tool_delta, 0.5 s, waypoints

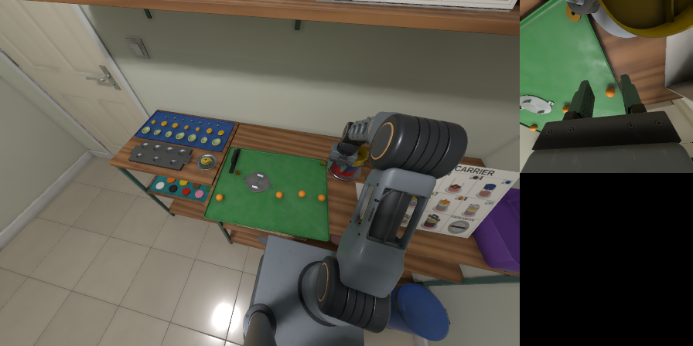R 337 610 461, 1 100 1, 92 0 -39, 44. Base. Head 14 55. Camera 744, 0 82 57, 100 0 0

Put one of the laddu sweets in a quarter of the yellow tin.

R395494573501500532500 B500500500
